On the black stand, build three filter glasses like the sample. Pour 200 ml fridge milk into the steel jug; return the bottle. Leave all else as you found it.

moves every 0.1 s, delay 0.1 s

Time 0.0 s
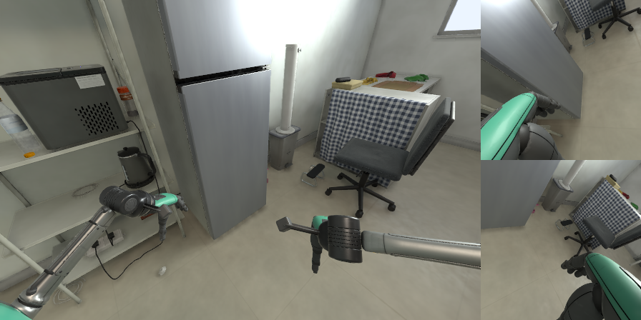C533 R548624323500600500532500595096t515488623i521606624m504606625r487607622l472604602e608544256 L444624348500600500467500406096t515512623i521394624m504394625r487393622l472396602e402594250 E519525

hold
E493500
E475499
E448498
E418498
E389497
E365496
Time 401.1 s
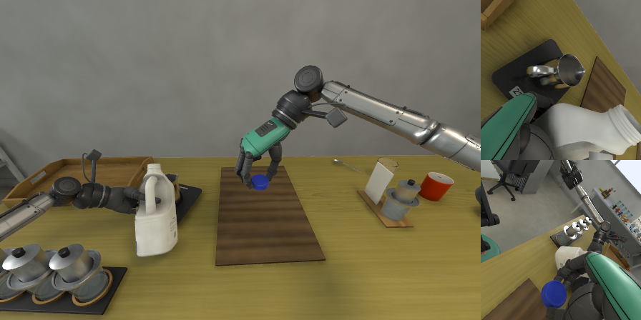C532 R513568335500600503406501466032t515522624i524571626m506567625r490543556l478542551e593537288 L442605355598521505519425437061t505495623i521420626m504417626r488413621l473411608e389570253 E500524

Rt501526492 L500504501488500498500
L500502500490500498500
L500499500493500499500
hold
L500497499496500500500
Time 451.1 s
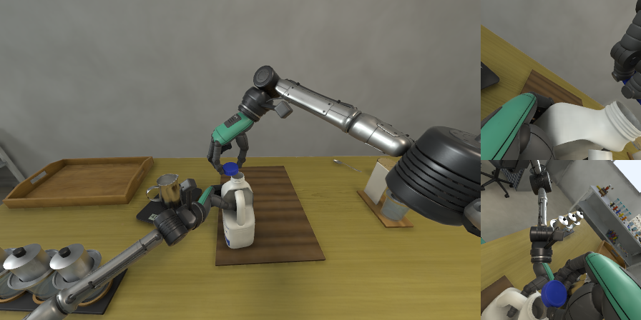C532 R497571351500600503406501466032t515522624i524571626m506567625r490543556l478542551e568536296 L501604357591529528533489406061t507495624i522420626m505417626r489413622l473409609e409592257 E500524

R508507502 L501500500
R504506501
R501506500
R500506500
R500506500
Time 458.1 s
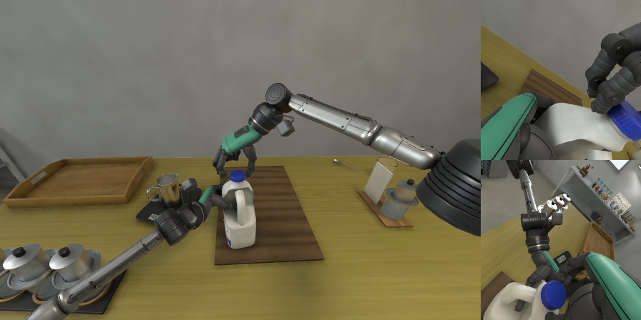C532 R500577352499600503401499488050t515514624i524579626m506579625r490540566l479539560e578539294 L502603357591530528533489406061t505495623i522421626m505418626r489414621l473410609e410592257 E500524

hold
Lt504457492i498524495l500502501
R500501501
hold
R499500500
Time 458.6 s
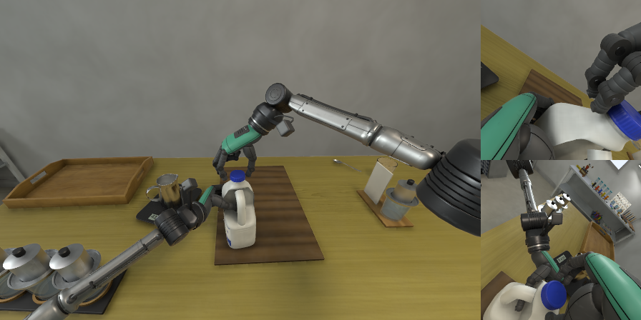C532 R500577352499600503401499488050t515514624i524579626m506579625r490540566l479539560e578539294 L502603357591530528533489406061t505495623i521420626m505418626r488414621l474411609e410592257 E500524

hold
Rt500502500i500498500m500499500
R501499499t500507500i500492500m500493500
R502498498t500512500i500488500m500488500
Rt500512500i500487500m500488500
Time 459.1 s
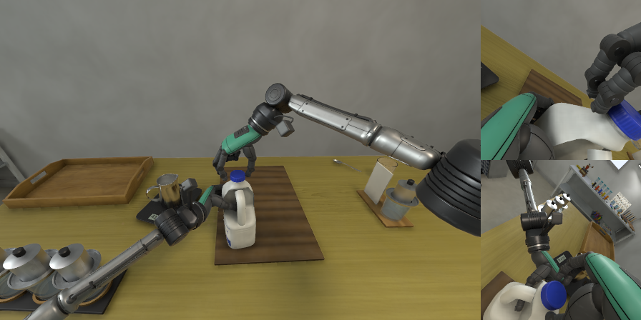C532 R500577352499600503401499488046t515516624i524577626m506578625r490540566l479539560e578539294 L502603357591530528533489406061t505495623i521420626m505418626r488414621l474411609e410592257 E500524

Rt501499500i500498500m500497500
Rt502510498i499493498m500499499r500500499l500500499
Rt503526492i498487495m500494496r500500497l501500497
Rt505539486i498481494m500486494
Rt505536487i498480494r500500497
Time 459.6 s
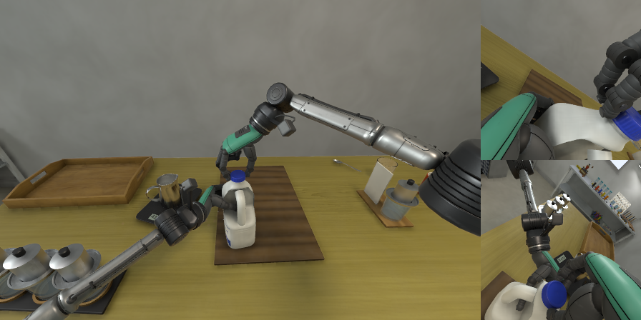C532 R501577352499600503401499488033t514522624i524572625m506568624r490540565l479539558e579538294 L502603357591530528533489406061t505495623i521420626m505418626r488414621l474411609e410592257 E500524

R499499499t505536487i497477494m499485495r500500497l501500497
Ri497477493
R499499499500506500500t506536486r500500497 Lt505456492
R500499499500514500500m500487495r500500497l500500498
R500499500500526500500e521491492
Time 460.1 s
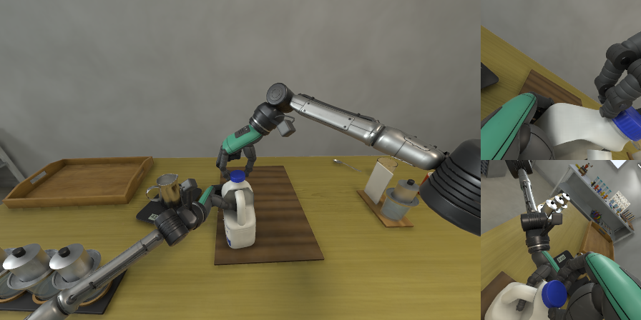C532 R500577352499600503400499494031t512523624i524571626m505566624r490540561l479539554e581538293 L502603356591529528533489406061t505495623i521421626m505418626r488414621l474411609e410592257 E500524

R500500500500538501500
R499500499499544502500t508536486r500501498l500501499
R499500499499546502500e515477491
R499500500500546502500
R498500500500546502500t508535487i497479494m500488495r500501499l500501499
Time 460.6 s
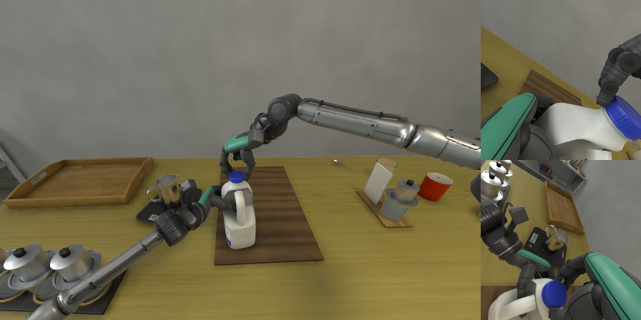C532 R501577352500600502421499561031t512523624i524571626m506567624r490541558l479540552e590528289 L501604357591529528533489406061t506495623i521420626m505418626r488414621l474411609e409592257 E500524

R498500500500546502500
R498500500500546502500e481482504
R498501500500546501500t509534487r499501499l500501499
R498501501500546501500
R498501501500546501500e463491509
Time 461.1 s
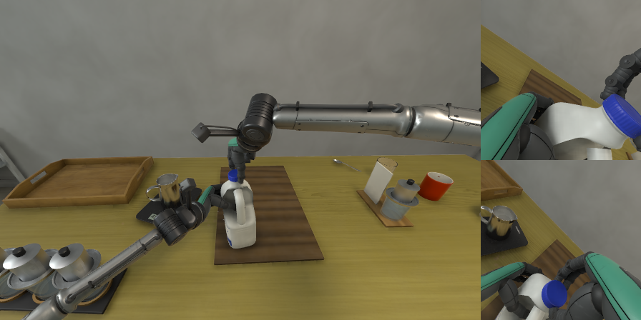C532 R501576351499600501492499600031t513523624i524571626m506567624r490542557l478541551e580520291 L501603357591529528533489406061t507495623i521420626m505418626r488414621l473411609e409592257 E500524

R498501501500545501500
R499501501501539501500t511536487r500501499 Ll501501500
R499501501501530500500
R499501501500521500500t518534488m499487495e479500502
R499501501500516500500
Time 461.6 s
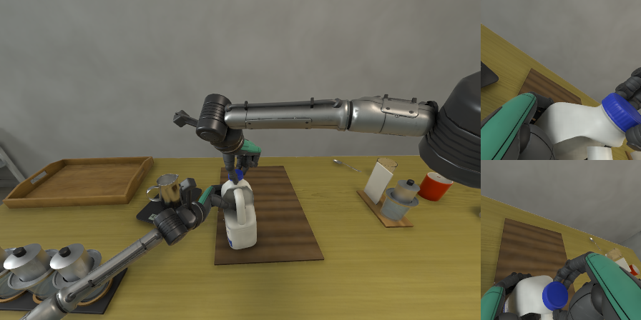C532 R500577351499600503555499583029t505524623i525569626m506567624r490543556l478542551e564519294 L501603357592529527532488406061t508495624i521420626m505418626r488415621l474412609e409591258 E500524

R500501501500510500500t521533489i496482494
Rt522532489m499488496
Rt522532489 Lt501456491l501501500
hold
Rt518528492i497484495m500490497
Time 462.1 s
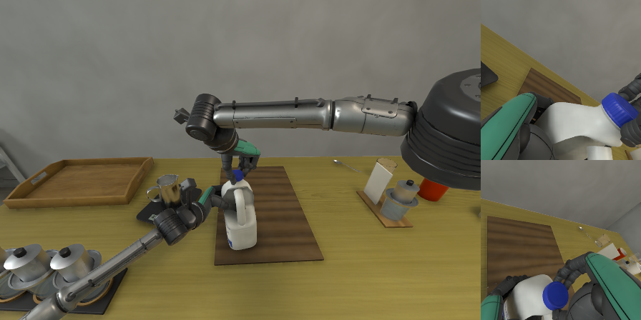C532 R500577352499600503563499577030t507523623i524569626m505567624r490543556l478542551e562520294 L502604357592529527532487406061t507495623i521420626m505418626r488415621l475413609e409591258 E500524

R499501501t508512498i499493498m500496499
R499500500500501500500t499500500i500499500m500501500
Rt499499500i500501500m500501500 Lt500456491r500504500l499501500
Rt500498500i499502500m500502500
R500499501500500500500t501498500i499502500m500502500
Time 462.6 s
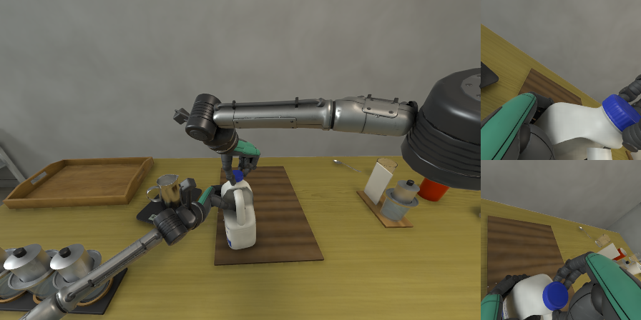C532 R500577351499600503563499577034t505521623i525571626m505569624r490543556l478542551e562520294 L501604357592529528532488406061t506495623i521420626m505418626r488415621l475412609e409592257 E500524

Rt502496500i500504500m500504500r500500501 Ll499502501
R500493501t505491500i500508499m501512500r500497503l500499501
R500486500t506488501i500513500m502519500r500498506l501498506
R503481501499499500500t506485501i499516500m501520501r500499504l500498504
R508481502499496500500t504484501i500517500m501518501r500500503l501498504
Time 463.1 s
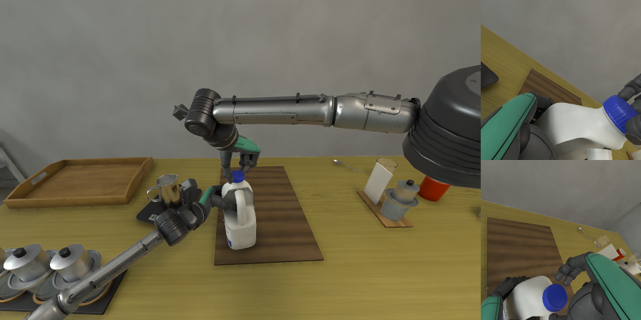C532 R501573351499600503563499578058t511511624i524582626m506584625r490540560l478540554e563518293 L502604357591530528533489406061t505495623i521420626m505418626r488414621l474412609e410592257 E500524

R519488503500491500500t503485500i500514500m500514500r500500502l500499504
R530497504500486500500i500510500m500507500l501500504e539495492 Lt504457492r500504500
R535502505500483500500r500500502 L499497501
R536503505499482499500r500500502 L499493501
R535503506499482499500r500500502l500500501 L499487501e497495503
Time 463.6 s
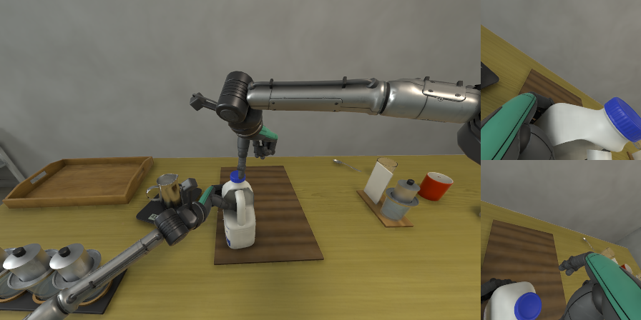C532 R514569353498600502544499590092t515494624i524601626m506600626r490540563l479539559e582516289 L501603356591530528533488406060t504495623i521421626m505418626r488414621l474412609e409592257 E500524

R535503505500482500500r500500502 L499481501t506457492l499503501e496493504
R536503504500482500500r500500502 L500473500t509457493e495490506
R536503503500483499500 L500468498t512457493r500505500l498506502e493489507
R536503503500483499500 L495467498e490487507
R536503504500483500500 L488469500500499500500t512457493e487485505
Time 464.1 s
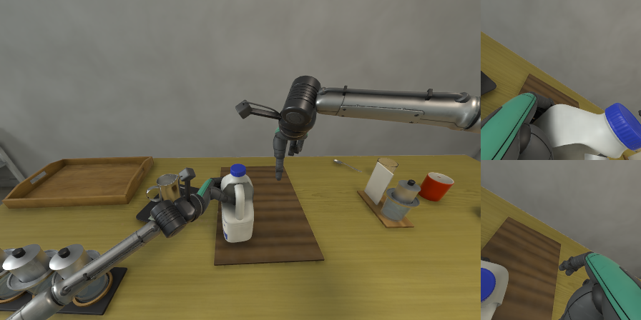C532 R533571356499600501513499599092t515493624i524600626m506600626r490540566l478539560e602521279 L501593357591530529533489406060t502495623i521421626m504418626r488413621l474410609e407588259 E500524

R535502504500482500500 L478472502e482482500
R535502504500482499500 L470475502500498500500e479481496
R536503504500482499500 L465479502500497500500t511456493l499503501e477480493
R535503504499483500500 L464480502499497500500e477479492
R531502503500485500500 L464480503499497500500e478478491
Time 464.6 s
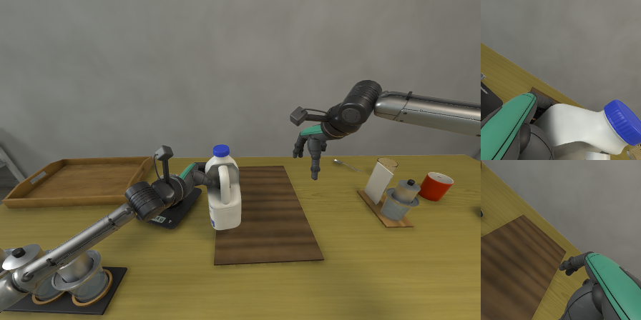C532 R552573359500600500480500598092t515493624i524600626m506600626r490540566l478539560e614527269 L487582358590530532537490407060t503495623i521421626m504418626r488414622l473410609e396579257 E500524

R525501502500488500500 L464480503500497500500e480478490
R514500501500493499500 L464480503500497500500t512456492r499504500e481478490
R505500500 L464480503499497500500e482477490
R500500498500499500500 L464480502499497500500e483477489
L464481502499497500500e484476489
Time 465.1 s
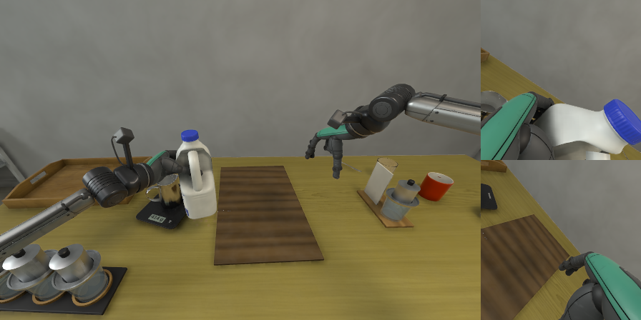C532 R561574360500600499466501594092t515493624i524600626m506600626r490540566l478539560e617529267 L468573361588530537542490410061t504495623i521421626m504418626r487414622l473410609e387568251 E500524

L464480503500497500500e486477489
L465481503500497500500t513456492l499503501e488478489
L465479502500497500500e489479488
R500499499 L465481502499497500500e491481489
L464480502499497500500e492482489
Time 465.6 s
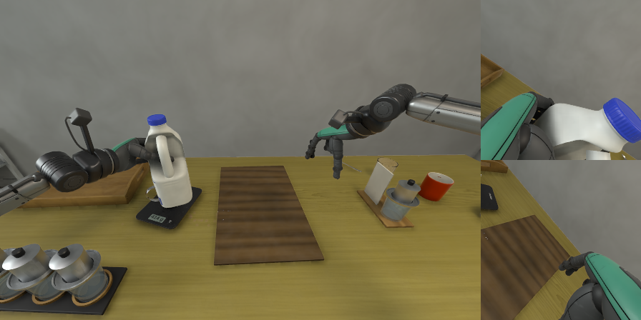C532 R561574360500600499466501594092t515493624i524600626m506600626r490540566l478539560e617529267 L451565363586530542546491412061t505495623i521420626m504418626r487414622l473410609e382558246 E500524

L464480502499497500500e493484489
L465480502500497500500e495486492
L466480502500497500500e496488493
L468481502499497500500
L470483502499497500500
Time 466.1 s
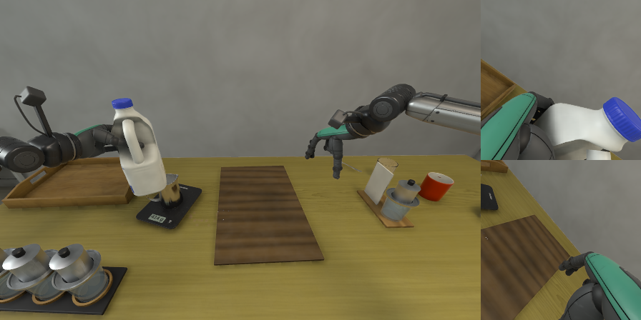C532 R561574360500600499466501594092t515493624i524600626m506600626r490540566l478539560e617529267 L430555365583530547552491415061t505495623i521420626m504418626r487414622l473411609e378550241 E500524

L477485501
L483489500499498499500
L491492499
hold
hold
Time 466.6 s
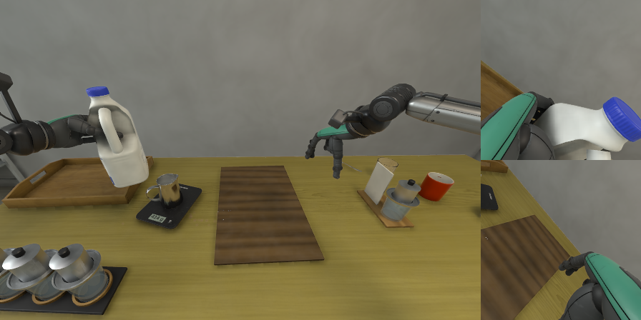C532 R561574360500600499466501594092t515493624i524600626m506600626r490540566l478539560e617528267 L420550367582530550554491416061t505495623i521420626m504418626r487414622l473411609e378548240 E500524

hold
hold
R501499498 Lm500516496l501502501
R502498497 L501497498
hold
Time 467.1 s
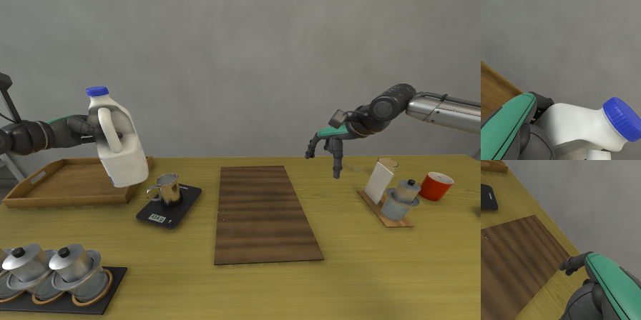C532 R561574360500600499466501594092t515493624i524600626m506600626r490540566l478539560e617528266 L420551367581530550554491417061t505495623i521420626m504418626r487414622l473411609e378548240 E500524

R501499498
hold
hold
B500502500
B503509500
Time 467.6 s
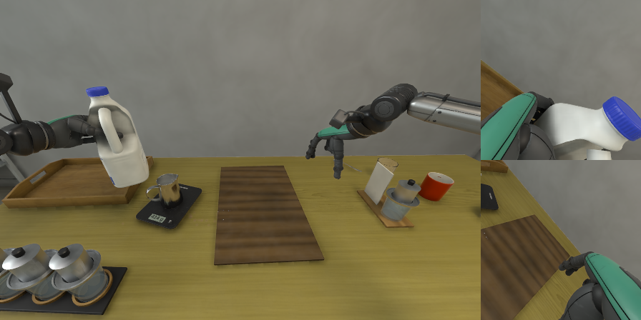C532 R561574360500600499466501594092t515493624i524600626m506600626r490540566l478539560e617529266 L421551367582530550554491417061t506495623i521420626m504418626r487414622l473411609e378548239 E500524

B506521501
B510534502
B513546503
B515555503
B516559503
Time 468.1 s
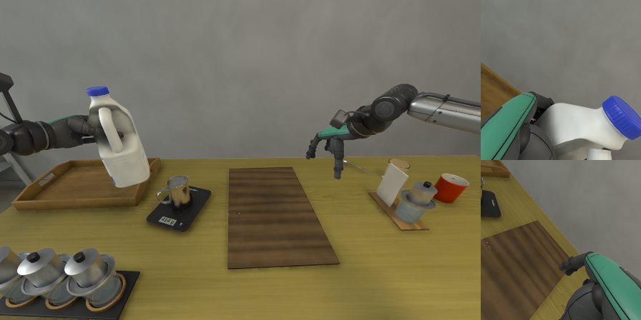C532 R561574360500600499466500594092t515493624i524600626m506600626r490540566l478539560e616529267 L421550367581530550554491417061t506495623i521420626m504418626r487414622l473411609e377548240 E500524

B517560503
B516558503
B515553502
B512544502
B510534502
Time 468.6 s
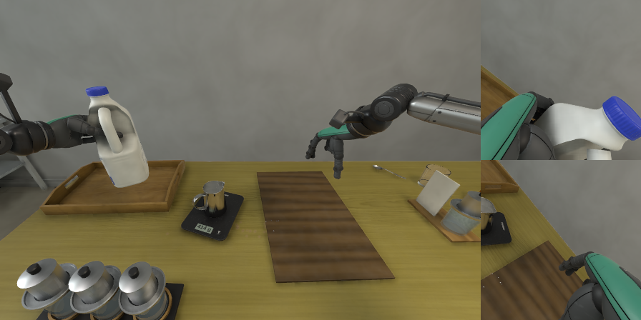C532 R561573360500600499466501594092t515493624i524600626m506600626r490540566l478539560e618528266 L421551366582530550554491417061t506495623i521420626m504418626r487414622l473411609e378548239 E500524

R504499497 B506521502
B502508501
hold
hold
hold
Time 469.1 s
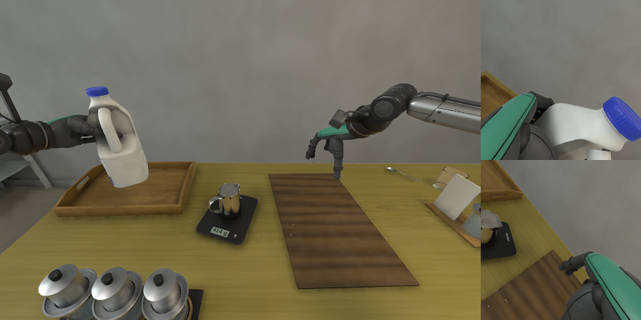C532 R561573360500600499466501594092t515493624i524600626m506600626r490540566l478539560e617528266 L421551367582530550554491416061t506495623i521420626m504418626r487414622l473411609e378548240 E500524

hold
Lt509455492r501504499l501502500
hold
hold
hold
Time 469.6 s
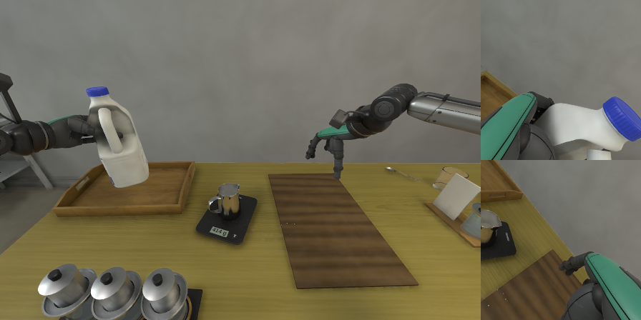C532 R561573360500600499466501594092t515493624i524600626m506600626r490540566l478539560e618528266 L421551366582530550554491417061t505495623i521421626m504418626r488414621l473411609e378548239 E500524

hold
R492502500
R482506502500499500500
R470511504500497500500
R462514505500497500500
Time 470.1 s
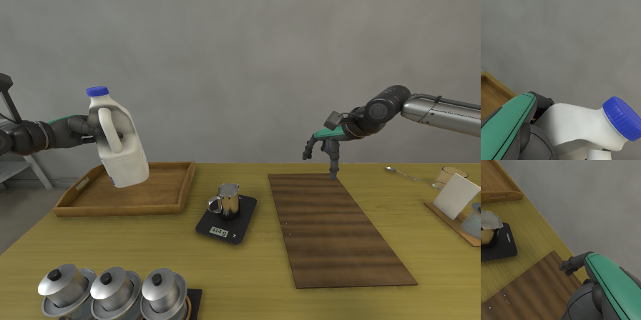C532 R556575360500600499465501594092t515493624i524600626m506600626r490540566l478539560e614529270 L421551367581530550554491417061t505495623i521421626m504418626r488414621l473411609e378548240 E500524

R456517506501497500500
R453517506501497500500e475500524
R452518506501496500500e472500524
R452517507501496500500e469502524
R452518506500497501500e468504522
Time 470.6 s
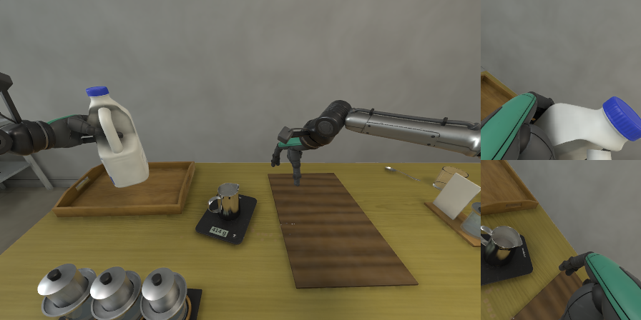C532 R531585364501600500458501591092t515493624i524600626m506600626r490540566l478539560e600530283 L421551366581530550554491417061t505495623i521421626m504418626r488414621l473411609e378548239 E500524

R453518506500497501500
R453517507501497500500
R453517507501496500500
R454517506501496500500
R458515506501497501500e462508512
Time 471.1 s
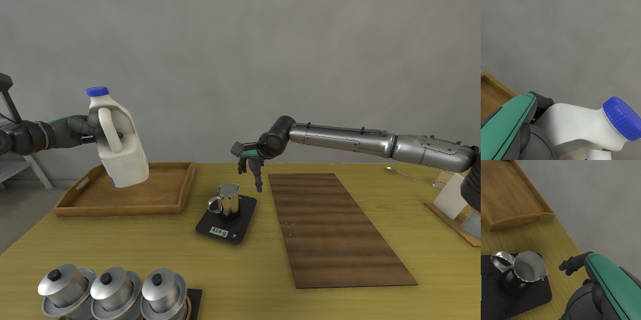C532 R506595368500600499453501588092t515493624i524600626m506600626r490540566l478539560e580535293 L421551367581530550554491417061t505495623i521421626m504418626r488414621l473411609e378548240 E500524

R467511504501498501500e469505508
R478507502e480506504
R490503500501499500500
R498500500
hold
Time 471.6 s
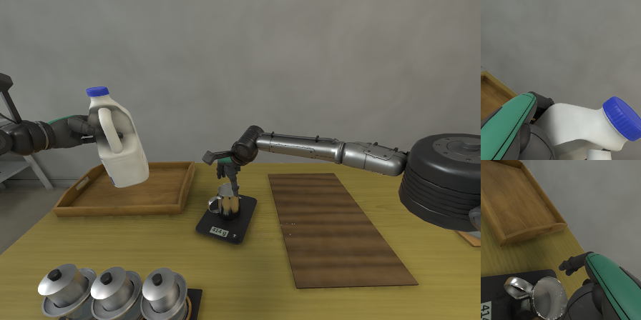C532 R493600370500600500450501587092t515493624i524600626m506600626r490540566l478539560e570537295 L421551366582530550554491417061t505495623i521421626m504418626r488414621l473411609e378548239 E500524

hold
R501505501
R502512503
R502517503
R502518501
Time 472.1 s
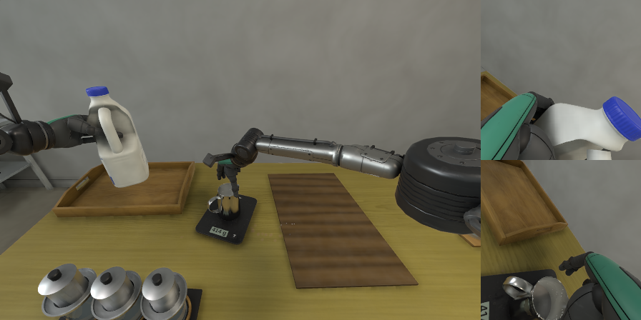C532 R493604371500600500450500586092t515493624i524600626m506600626r490540566l478539560e569540296 L421551366581530550554491417061t505495623i521421626m504418626r488414621l473411609e378548240 E500524

R501517499
R501514499
R501508499
hold
hold
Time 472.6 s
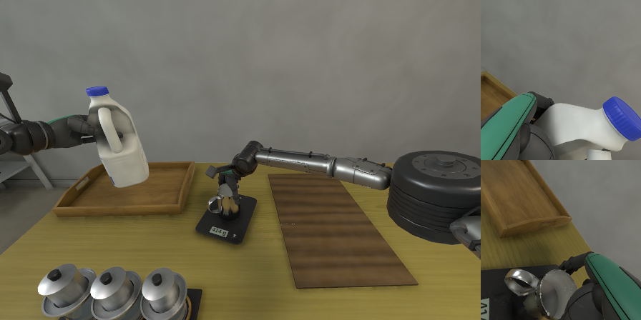C532 R493612372500600500450500586092t515493624i524600626m506600626r490540566l478539560e568544296 L421551366581530550554491417061t505495623i521421626m504418626r488414621l473411609e378548239 E500524

hold
hold
R500498499
hold
R500498499
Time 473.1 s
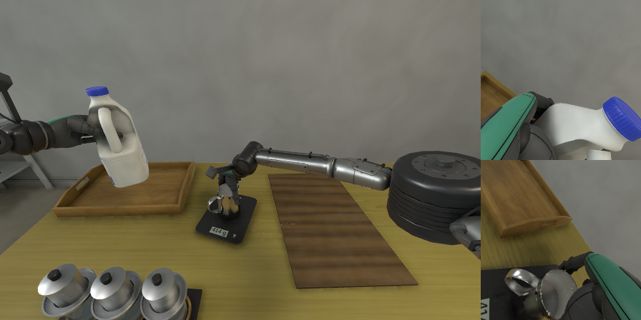C532 R493611372500600500450500586092t515493624i524600626m506600626r490540566l478539560e568544296 L421551366582530550554491417061t505495623i521421626m504418626r488414621l473411609e378548239 E500524

hold
hold
R501498499t500507500i500496499m500495499
Rt500512500i500490499m500490499
Rt500512500i500490499m500488500
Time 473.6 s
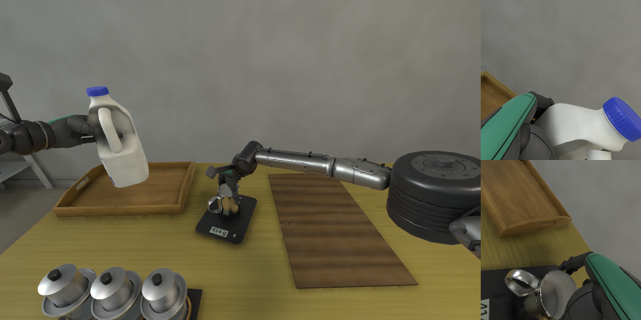C532 R493611372500600500450500586086t515497624i524597626m506598625r490540566l478539560e568543296 L421551366582530550554491417061t505495623i521421626m504418626r488414621l473411609e378548239 E500524

Rt500512500i500489500m500487501
Rt500502500i500499500m500500501 Lt511455492i500524494r499504500l502503501
Rt501511501i500495501m500498500r500500499l501500499
Rt502526498i499489500m500492498r500500497l501500497
Rt503540494i498481500m500483497
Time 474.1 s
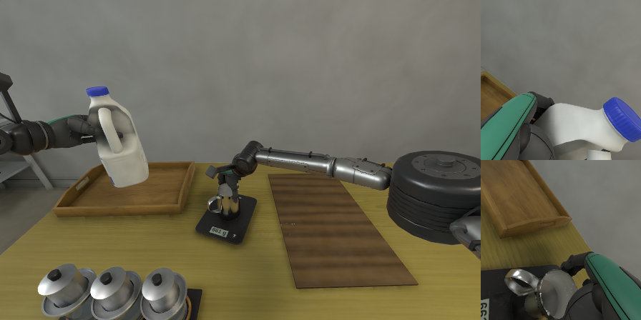C532 R493611372500600500450500586070t515504624i524589625m506589626r490540566l479539560e568543296 L421551366582530550554491417061t505495623i521421626m504418626r488414621l474411609e378548239 E500524

Rt502537493i498480499r500500497
Rt503538492i498477498m500482496r500500497l501500497
hold
Rr500500497 Ll500503501
Rm500482497r500500497l500500498
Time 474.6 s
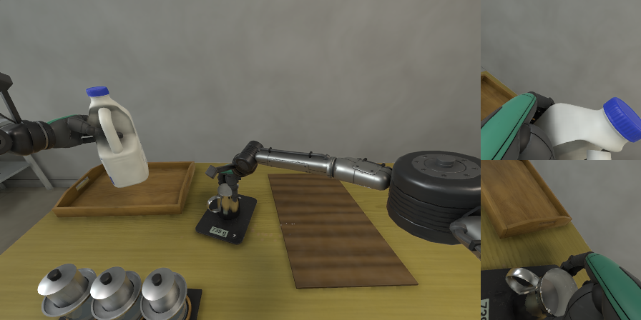C532 R493611372500600500450500586065t515508625i524589626m506587625r490540561l479539555e568543296 L421551366582530550554491417061t505495623i521421626m504418626r487414621l474411609e378548239 E500524

hold
R500499498t503536493i498479498m500483497r500501497l500501498
Rt503535493m500484497
Rt503534494i498480499m500485498l500501499
R500499498t503533495i498481499r499501499l500501499
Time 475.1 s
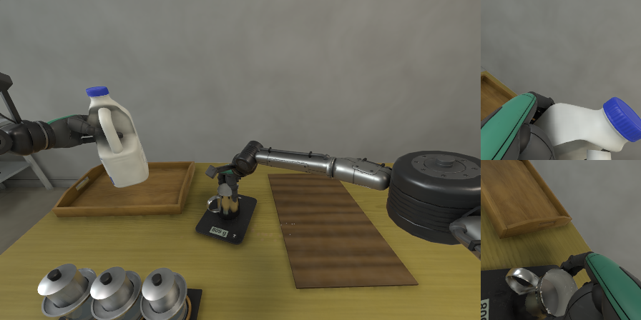C532 R493611372500600500450500586065t515508625i524589625m506587625r490541557l479540552e568543296 L421551366582530550554491417061t505495623i521421626m504418626r487414621l474411609e378548239 E500524

Rt503532495m501486498
Rt502531495r500501499l500501499
Ri498482499r500502499
R501494498
R501487498
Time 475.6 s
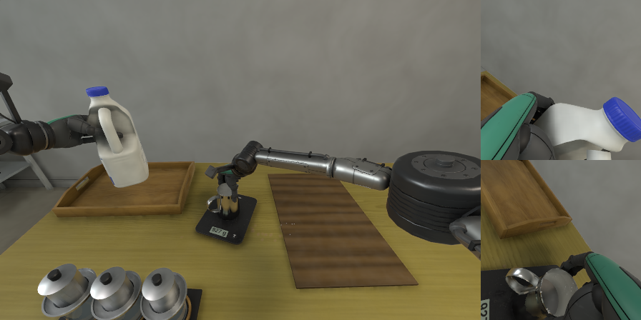C532 R493611372500600500450500586065t515508625i524589625m506587625r490542556l478541551e568543296 L421551366582530550554491417061t505495623i521421626m504418626r487414621l474411609e378548239 E500524

R500477499e502487500 Lt512455492l500503501
R501470499e502483500
R506462498
R513459497
R527465494500502500500
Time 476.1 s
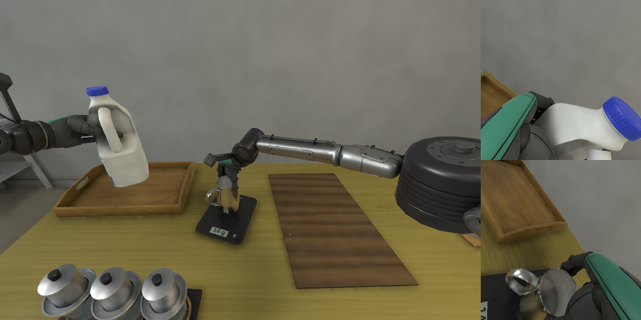C532 R494598371500600500450500587065t515508625i524589625m506587625r490543556l478542551e572536295 L421551366582530550554491417061t506495623i521420626m504418626r487414621l473411609e378548239 E500524

R541474492500504500500
R548480491500504500500e541489486
R550483490500503501500e541489483
R549484490500503500500e538490481
R549483490500503500500
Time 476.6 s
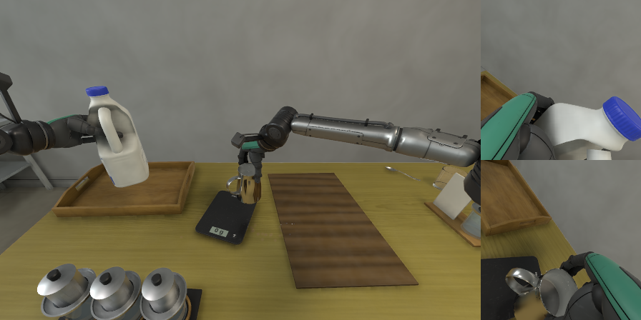C532 R516587368500600500455499589065t515508625i524589625m506587625r490543556l478542551e593530287 L421551366582530550554491416061t506495623i521420626m504418626r487414621l473411609e378548239 E500524

R549483490499504500500
R550483490499504500500
R549483490500503500500
R549484490500503500500e527498476
R547484491500503500500e523497477
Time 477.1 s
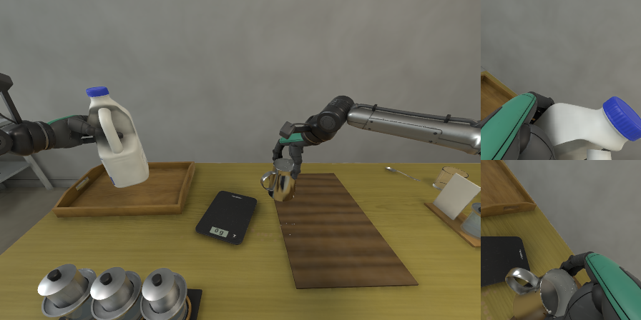C532 R542579363500600500461500592065t515508625i524589625m506587625r490543556l478542551e610529275 L421551366582530550554491416061t506495623i521420626m504418626r487414621l473411609e378548239 E500524

R543485491500503500500e520498478
R533487493500502500500
R523491494500502500500
R512494497
hold
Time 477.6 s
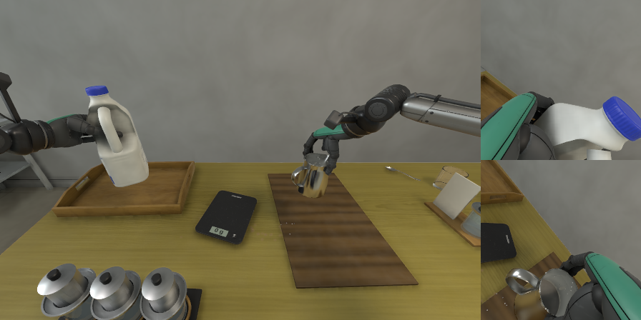C532 R560573361500600501465499594065t515508625i524589625m506587625r490543556l478542551e617529267 L421550366582530550554491416061t506495623i521420626m504418626r487414621l473411609e378548239 E500524

hold
hold
hold
R500497498500500500500
hold
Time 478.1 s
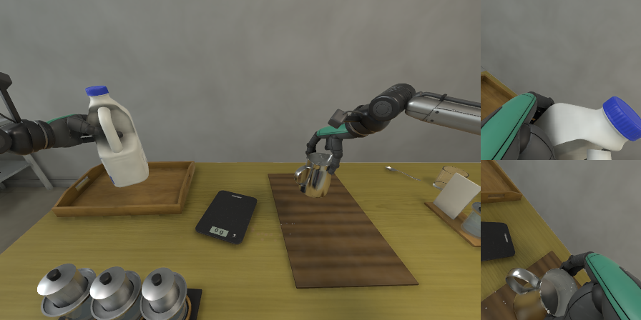C532 R560573361500600500465500594065t515508625i524589625m506587625r490543556l478542551e617529267 L421550366581530550554491417061t506495623i521420626m504418626r487414621l473411609e378548239 E500524

hold
hold
B499496500
B497489500
B494481500
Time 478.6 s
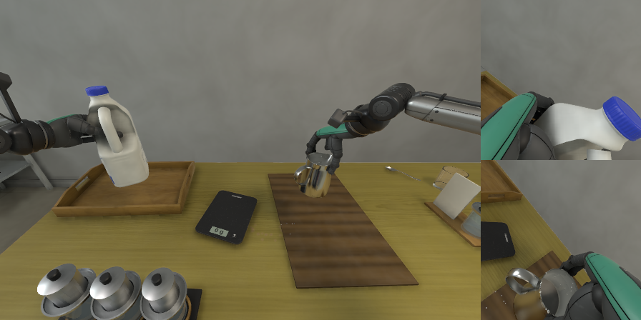C532 R560573361500600500465500594065t515508625i524589625m506587625r490543556l478542551e618529266 L421551366582530550554491417061t506495623i521420626m504418626r487414621l473411609e380548239 E500524

R505498497 B492474500
B490467499
B488461499
B486456499
B485452500
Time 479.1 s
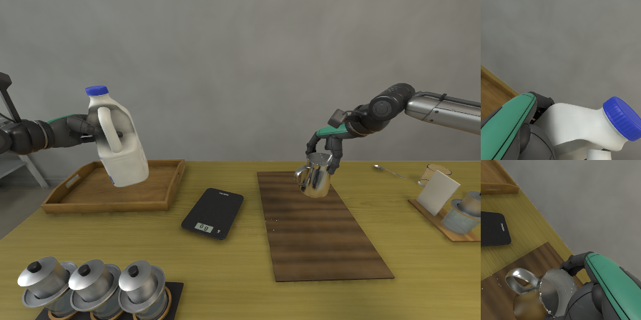C532 R560573361500600500465500594065t515508625i524589625m506587625r490543556l478542551e620529266 L421551366582530550554491416061t506495623i521420626m504418626r487414621l473411609e381548238 E500524

Li498525495r501504500l501502501 B485449500
B484447499
B484446499
Rt503531495 B484446499
B484447499
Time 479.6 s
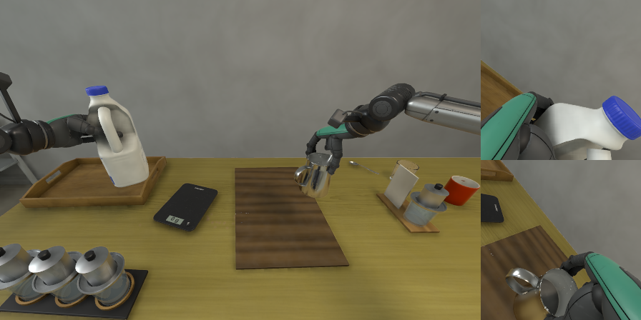C532 R560573361500600500465500594065t515508625i524589625m506587625r490543556l478542551e620529266 L421550366582530550554491416061t506495623i520420626m504418626r488414621l473411609e381548239 E500524

B484449499
B485452500
B487457500
B489462499
B490468499
